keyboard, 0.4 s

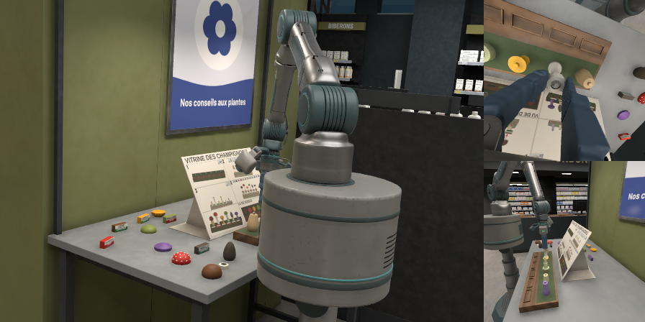R 110 439 1746, -7 99 -10, -56 -12 -82, 29. Base. Camera 569, 1 17 98, 100 -7 0

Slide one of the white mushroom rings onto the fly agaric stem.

> f10 x11
